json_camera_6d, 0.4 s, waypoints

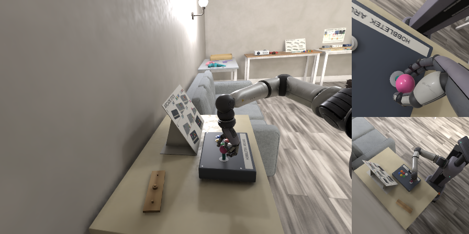R 198 132 821, -34 71 61, 72 61 -31, 39, tips 13 13 105, 20 65 105, 6 65 105, -8 34 55. Base. Camera 553, -9 -92 -37
{"arm": {"position": [0.198, 0.132, 0.821], "rotation": [0.601, -0.336, 0.725, 0.724, 0.614, -0.315], "gripper": 0.039, "thumb": [0.013, 0.013, 0.105], "index": [0.020, 0.065, 0.105], "middle": [0.006, 0.065, 0.105], "ring": [-0.008, 0.034, 0.055]}, "base": [0.000, 0.000, 0.000]}

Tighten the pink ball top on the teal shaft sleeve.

{"arm": {"position": [0.198, 0.132, 0.822], "rotation": [-0.434, -0.301, 0.849, 0.798, 0.310, 0.517], "gripper": 0.039, "thumb": [0.013, 0.014, 0.105], "index": [0.020, 0.065, 0.105], "middle": [0.006, 0.065, 0.105], "ring": [-0.008, 0.034, 0.055]}, "base": [0.000, 0.000, 0.000]}
